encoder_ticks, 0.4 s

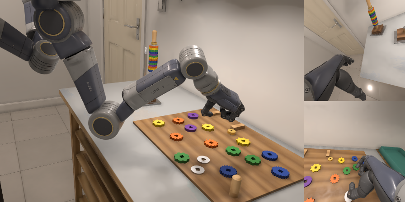R joints 71 28 6 99 20 -91 4, 292 -621 152, 33 14 -93, 39 -92 0, 31, tips 15 15 108, 16 79 108, 6 44 74, -10 40 66, -21 39 59. L joints -53 62 61 113 -45 -97 -37, 489 163 240, 0 0 -100, -100 0 0, 96, tips 15 12 123, 21 -106 124, 4 -106 125, -13 -107 122, -28 -104 102. Torso joints 559. Base. Camera -504 -727 501, 86 36 -37, 40 -91 5
2859,2365,2115,3176,2277,1012,2091,31,15,15,108,16,79,108,6,44,74,-10,40,66,-21,39,59,1443,2750,2743,3336,1538,943,1632,96,15,12,123,21,-106,124,4,-106,125,-13,-107,122,-28,-104,102,559,0,0,2048

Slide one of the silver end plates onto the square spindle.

2914,2288,2153,3159,2363,1042,1951,31,15,15,108,16,79,108,6,44,75,-10,40,66,-21,39,60,1442,2750,2743,3336,1538,943,1632,96,15,12,123,21,-106,124,4,-106,125,-13,-107,122,-28,-104,102,559,0,0,2048
